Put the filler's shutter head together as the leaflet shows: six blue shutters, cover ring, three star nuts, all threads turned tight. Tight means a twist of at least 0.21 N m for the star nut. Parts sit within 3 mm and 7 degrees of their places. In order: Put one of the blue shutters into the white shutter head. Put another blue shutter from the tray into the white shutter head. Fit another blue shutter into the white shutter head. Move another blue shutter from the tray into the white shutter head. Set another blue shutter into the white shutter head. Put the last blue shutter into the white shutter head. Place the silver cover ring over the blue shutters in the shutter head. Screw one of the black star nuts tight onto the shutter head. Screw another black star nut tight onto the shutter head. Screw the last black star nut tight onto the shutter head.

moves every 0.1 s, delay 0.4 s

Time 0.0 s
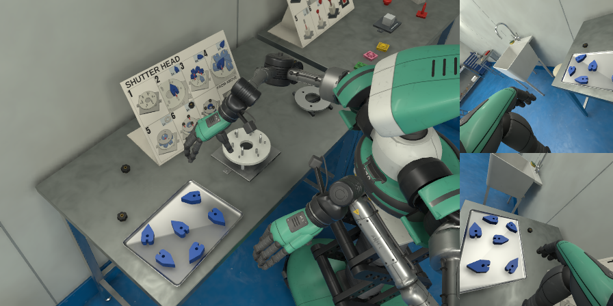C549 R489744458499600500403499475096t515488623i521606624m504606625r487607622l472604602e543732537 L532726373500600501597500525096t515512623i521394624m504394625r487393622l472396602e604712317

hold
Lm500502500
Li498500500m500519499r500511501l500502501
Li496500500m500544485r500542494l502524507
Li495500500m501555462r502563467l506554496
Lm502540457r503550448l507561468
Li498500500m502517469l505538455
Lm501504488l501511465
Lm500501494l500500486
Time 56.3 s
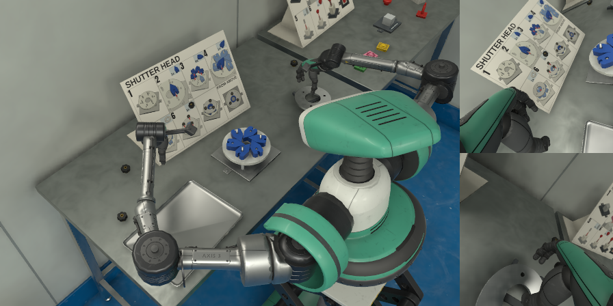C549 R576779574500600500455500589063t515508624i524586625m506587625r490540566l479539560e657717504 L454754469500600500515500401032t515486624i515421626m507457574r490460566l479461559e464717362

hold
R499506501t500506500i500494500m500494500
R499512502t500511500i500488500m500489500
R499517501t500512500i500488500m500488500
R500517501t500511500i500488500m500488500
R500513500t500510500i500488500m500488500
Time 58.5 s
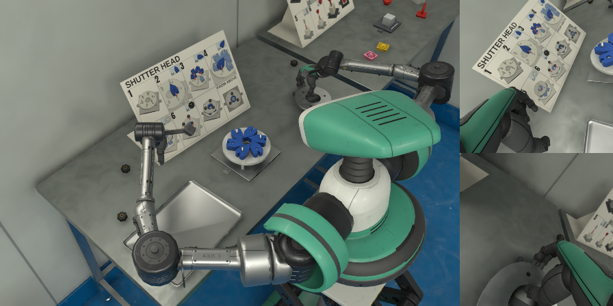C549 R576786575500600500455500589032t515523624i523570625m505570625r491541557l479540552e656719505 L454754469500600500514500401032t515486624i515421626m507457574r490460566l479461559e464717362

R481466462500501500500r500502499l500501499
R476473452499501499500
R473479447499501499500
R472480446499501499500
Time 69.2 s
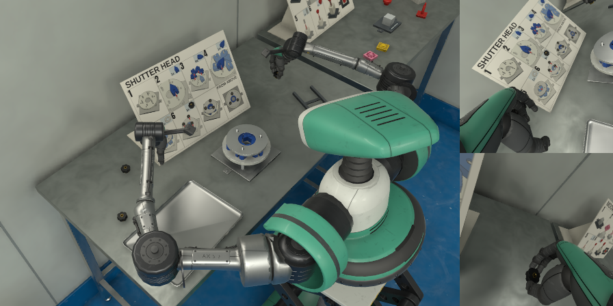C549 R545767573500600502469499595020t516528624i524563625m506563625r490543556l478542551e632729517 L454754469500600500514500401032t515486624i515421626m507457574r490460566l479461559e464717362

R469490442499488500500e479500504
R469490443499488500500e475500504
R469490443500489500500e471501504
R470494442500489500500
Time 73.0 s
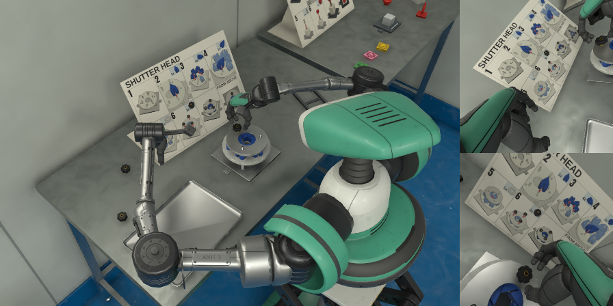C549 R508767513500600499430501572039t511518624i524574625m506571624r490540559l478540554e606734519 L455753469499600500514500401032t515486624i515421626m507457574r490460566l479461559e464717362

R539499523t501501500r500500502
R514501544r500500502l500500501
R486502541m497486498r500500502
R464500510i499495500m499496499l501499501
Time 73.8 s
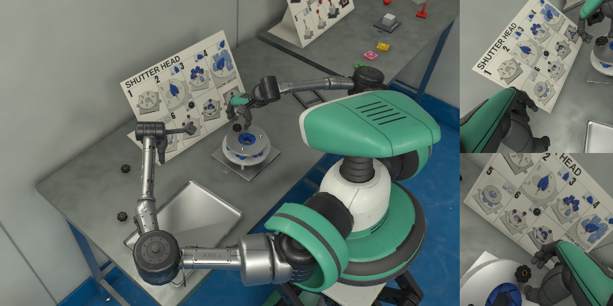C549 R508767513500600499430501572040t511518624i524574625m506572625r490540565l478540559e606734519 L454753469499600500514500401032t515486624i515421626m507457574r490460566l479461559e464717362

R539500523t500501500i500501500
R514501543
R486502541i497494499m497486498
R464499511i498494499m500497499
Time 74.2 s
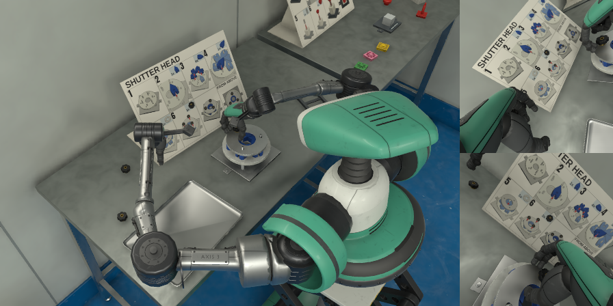C549 R511766501499600500429499571045t516520625i524574626m510586627r490540566l479539560e605735519 L453754468500600500514500401032t515486624i515421626m507457574r490460566l479461559e464717362

R462500478i500499500
R487499458m500501500
R517499460t513511500
R538500491t505505500
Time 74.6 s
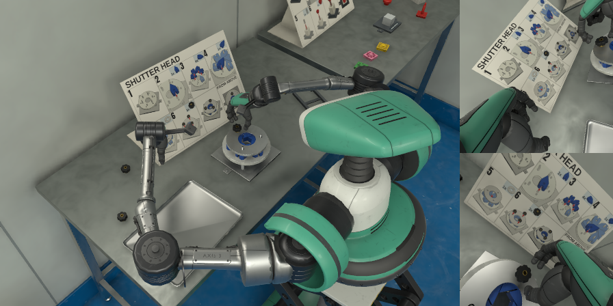C549 R508767513500600499430501572040t511518624i524574625m506572625r490540566l479539560e606734519 L454753469499600500514500401032t515486624i515421626m507457574r490460566l479461559e464717362

R539500523t501501500
R514501543t499500500m498492499
R486502540m498487498
R463500510i498495499m500497499
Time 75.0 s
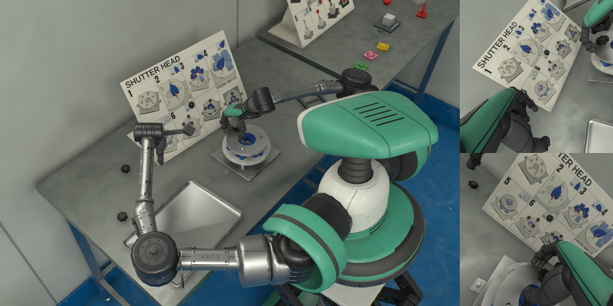C549 R510767500499600500429499571042t516520624i524574625m508581626r490540566l479539560e605735519 L453754468500600500514500401032t515486624i515421626m507457574r490460566l479461559e464717362

R462500478m500501500
R488499458
R517498460t514510501
R538500491t505505500
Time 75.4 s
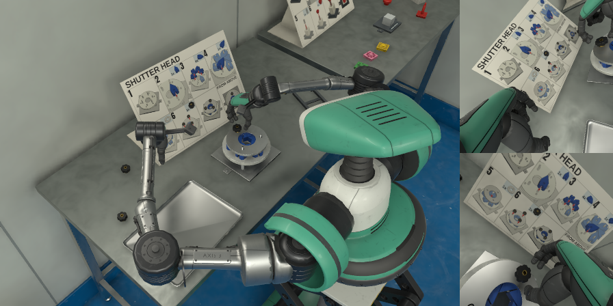C549 R508767513500600499430501572039t511519624i524574625m506572625r490540566l479539560e606734519 L454753469499600500514500401032t515486624i515421626m507457574r490460566l479461559e464717362

R539500523t501501500
R514501543t499500500m498492499
R486502541m498486498
R463500510i499495500m499496499
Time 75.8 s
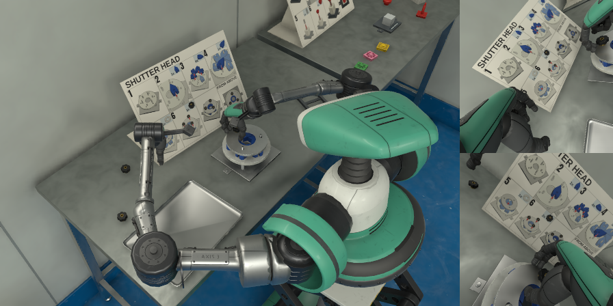C549 R510767500499600500429499571043t516520624i523573625m509582626r490540566l479539560e605735519 L453754468500600500514500401032t515486624i515421626m507457574r490460566l479461559e464717362

R462500478i500499500m499500500
R488499458m500501500
R517499460t513511501
R538500491t504505500i500501500
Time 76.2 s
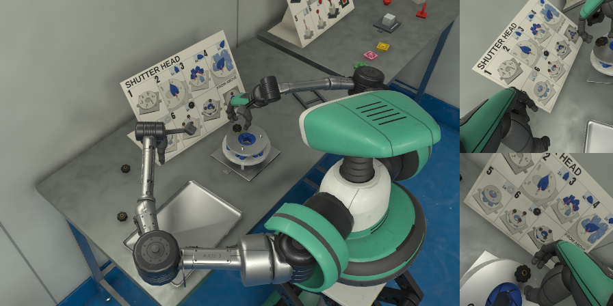C549 R508767513500600499430501572040t512518624i523573625m506572625r490540566l479539560e606734519 L454753469499600500514500401032t515486624i515421626m507457574r490460566l479461559e464717362

R538500523
R514501543t499500500
R486502540i498493500m497486498
R464500510i499494500m500497500
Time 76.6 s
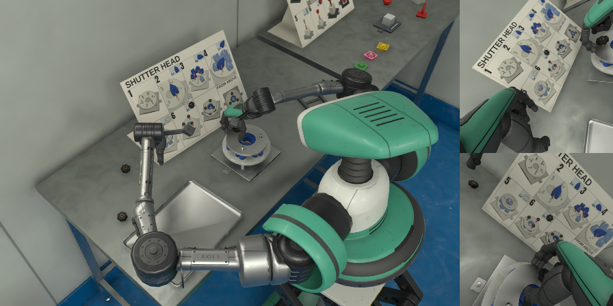C549 R510767500499600500429499571042t516520625i523573625m509581626r490540566l479539560e605735519 L453754468500600500514500401032t515486624i515421626m507457574r490460566l479461559e464717362

R462500478i500499500m500501500
R487499459m500502500
R517499460t513510500m500501500
R538500491t505505500
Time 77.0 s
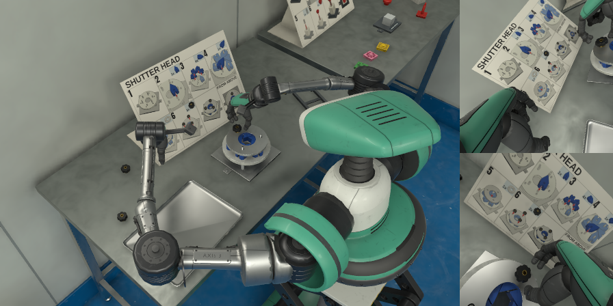C549 R508767513500600499430501572039t511519624i524573625m506572625r490540566l479539560e606734519 L454753469499600500514500401032t515486624i515421626m507457574r490460566l479461559e464717362

R539500523t501501500
R514501543t499500500m498492499
R485502540m498486498
R463500510i498494499m499497499
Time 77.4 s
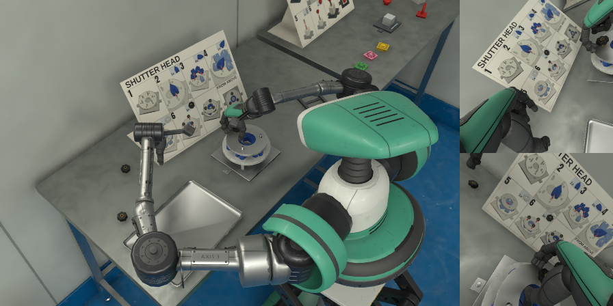C549 R510767500499600500429499571042t516520624i524574625m509582627r490540566l479539560e605735519 L453754468500600500514500401032t515486624i515421626m507457574r490460566l479461559e464717362

R462500478i499499500
R488499459m500501500
R517499460t513510501e503506499
R538500491t504505500
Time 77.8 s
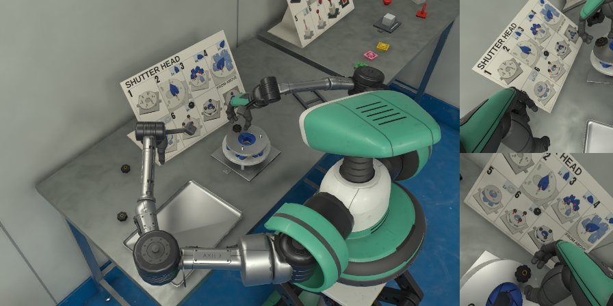C549 R507768512501600499430501572043t506515624i523573625m506572625r490540566l479539560e606734519 L454753469499600500514500401032t515486624i515421626m507457574r490460566l479461559e464717362

R538500523t501501500m500501500
R514501543t499500500i501500500m498492499
R486502541m497485498
R464500511i498494499m499496499
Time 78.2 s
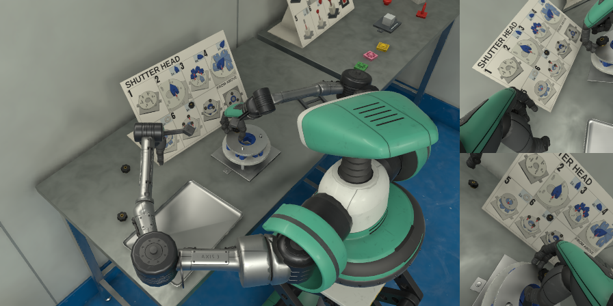C549 R510767500499600500429499571042t516520624i523574625m509581627r490540566l479539560e605736519 L453754468500600500514500401032t515486624i515421626m507457574r490460566l479461559e464717362

R462500478i499499500m499500500
R488499459m500502500
R516498457t514506501
R536499488t511506500
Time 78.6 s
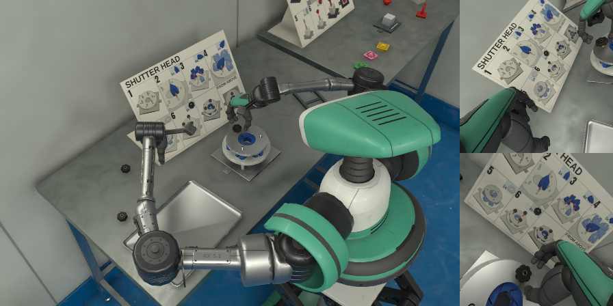C549 R508768513500600499430501572040t512518624i524574625m506572625r490540566l479539560e606735519 L455753469499600500514500401032t515486624i515421626m507457574r490460566l479461559e464717362

R537500519t503501500
R514502527m498492499
R491502520t499500500m492484498
R487502512i497500500m496483497
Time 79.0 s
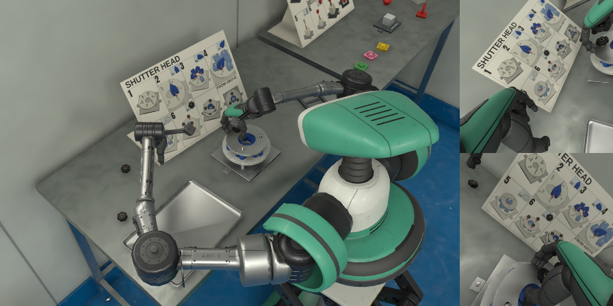C549 R510767500499600500429499571042t514520624i523574625m509581626r490540566l479539560e605736519 L453754468500600500514500401032t515486624i515421626m507457574r490460566l479461559e464717362

Ri498501500m498492498
Rm500501500
Rm501504501
hold
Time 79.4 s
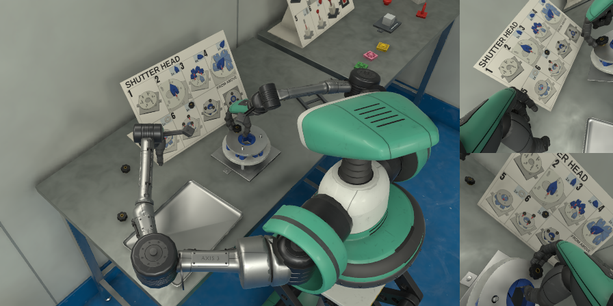C549 R510768506500600500430500571038t515520624i524573625m506572625r490540566l479539560e607735519 L454754469500600500514500401032t515486624i515421626m507457574r490460566l479461559e464717362

Ri501500500
R499500501
hold
hold
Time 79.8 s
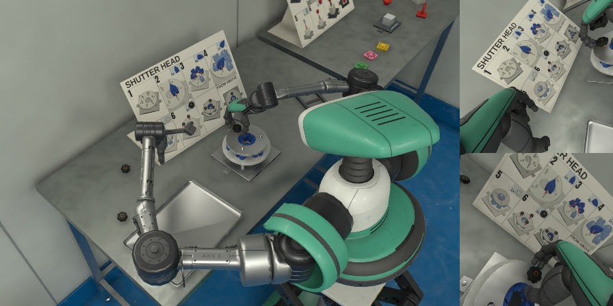C549 R509768506500600500430500572038t515520624i523574625m506573625r490540566l479539560e606735519 L454754469500600500514500401032t515486624i515421626m507457574r490460566l479461559e464717362

hold
R500498483
R503497471
R517497491
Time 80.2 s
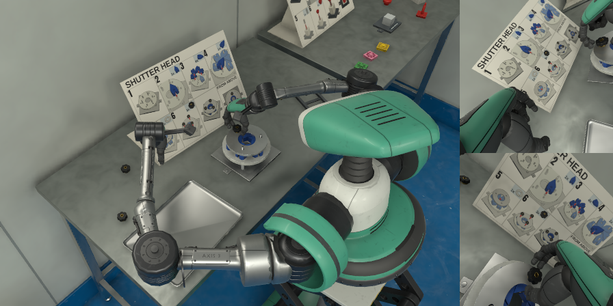C549 R509768507500600500430500572038t515520624i524574625m507573625r490540566l479539560e606735519 L454754469500600500514500401032t515486624i515421626m507457574r490460566l479461559e464717362

R528499520
R512501540m498489498
R487501544m496483497
R470501524i494501500m498488498
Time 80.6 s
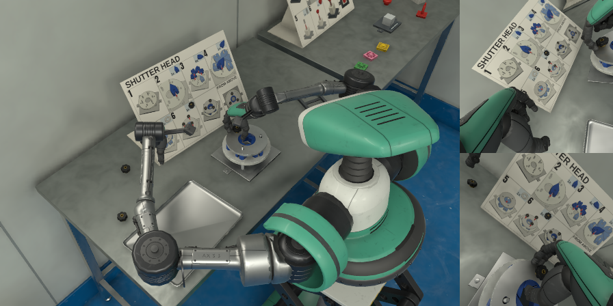C549 R510767500499600500430500571043t515520624i524574625m509583627r490540566l479539560e605735519 L453754469500600500514500401032t515486624i515421626m507457574r490460566l479461559e464717362

R464501483i498500500m499499500
R488500460t504503500m500503501
R516499456t515508502
R535499486t516507501
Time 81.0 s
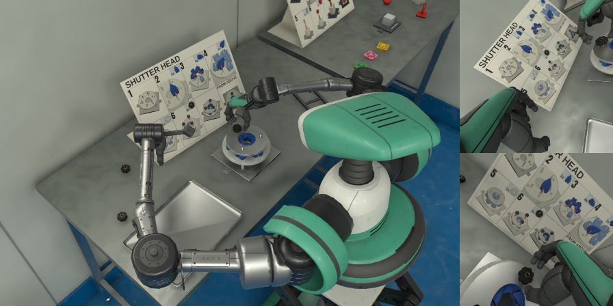C549 R508767512500600499430501571041t511517624i524574625m506570624r490540566l479539560e606735519 L454753469499600500514500401032t515486624i515421626m507457574r490460566l479461559e464717362

R538499521t504502500
R514502542t500499500
R487502545m496484497
R470501524i496500500m499489498
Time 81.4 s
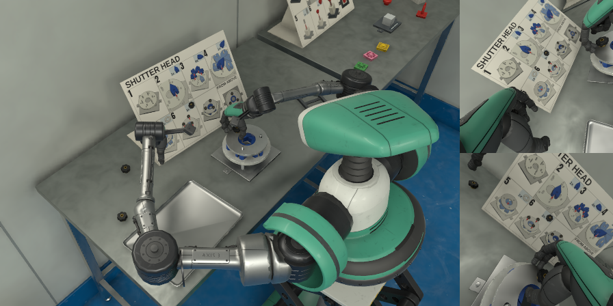C549 R509767500499600500429499571042t515520624i523574625m508581627r490540566l479539560e605735519 L453754468500600500514500401032t515486624i515421626m507457574r490460566l479461559e464717362

R465501482i499500500m500498500
R488500459t504504500m500502501
R515499456t514508502
R535498487t514507501
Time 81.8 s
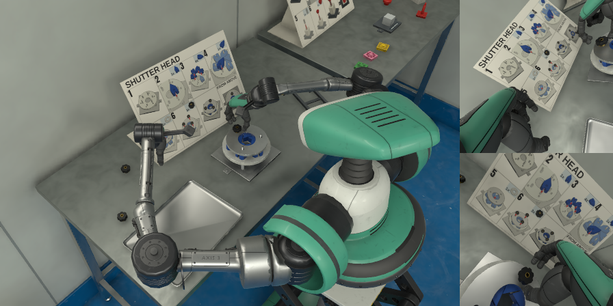C549 R508767513500600499430501571042t511516624i524574625m506572625r490540566l479539560e606734519 L454753469499600500514500401032t515486624i515421626m507457574r490460566l479461559e464717362

R538499522t503502500
R514501543t501499500
R487502545m495484497
R469501524t499499500i496500500m498489497
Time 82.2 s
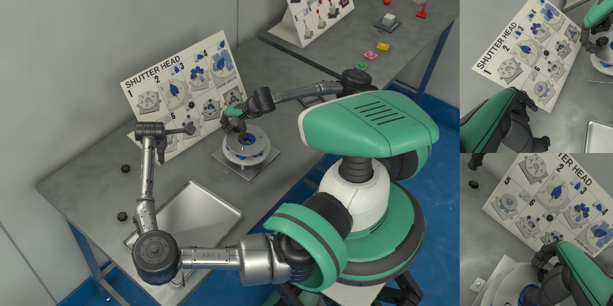C549 R509767500499600500429499571042t515521625i523574625m508581627r490540566l479539560e605735519 L453754468500600500514500401032t515486624i515421626m507457574r490460566l479461559e464717362

R464501485i499499500m500498500
R488500476m501502501
R513499484t515509501
R517498492t519510502
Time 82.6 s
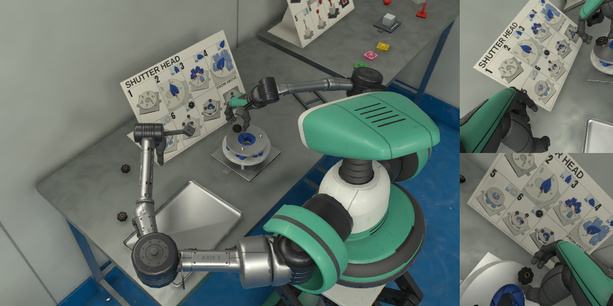C549 R508767513500600499430501571042t511516625i524574625m506572625r490540566l479539560e606734519 L454753469499600500514500401032t515486624i515421626m507457574r490460566l479461559e464717362

R510499499t507504500m500501500
Rt502500500
Rt499498500
hold
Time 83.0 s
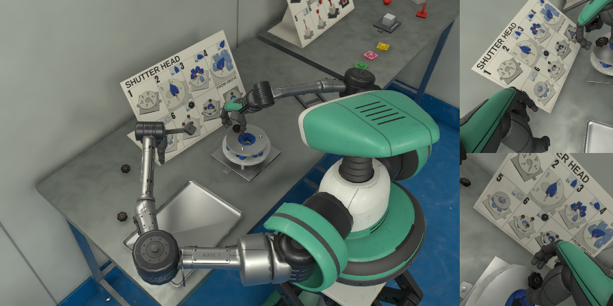C549 R508767506500600500430500571038t514521624i523573625m507573625r490540566l479539560e605735519 L453754468500600500514500401032t515486624i515421626m507457574r490460566l479461559e464717362

hold
hold
R501500501
R501500501
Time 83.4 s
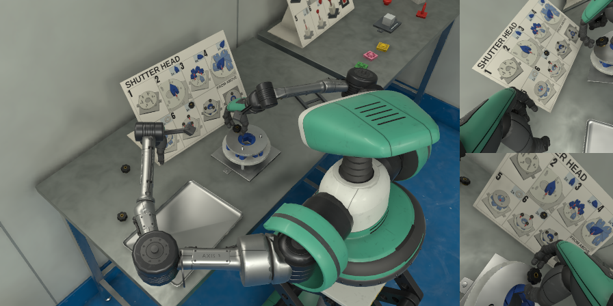C549 R509767506500600500430500572038t515521624i523573625m507574625r490540566l479539560e606735519 L454754469500600500514500401032t515486624i515421626m507457574r490460566l479461559e464717362

hold
hold
R500499499t500503500i501497500m500497500
R501499498500501500500t500508500i501491500m500491500
